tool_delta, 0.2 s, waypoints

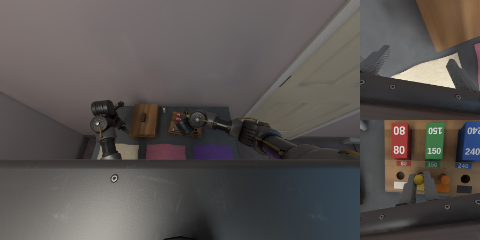R 16 758 342, -4 91 42, 100 0 8, 15. L -354 710 316, 0 100 0, 78 0 -63, 110. Base. Head 0 63. Camera 1620, 0 89 45, 100 0 0

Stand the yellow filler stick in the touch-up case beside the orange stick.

R497500505500500500494 L500500500 B500500499 E502500
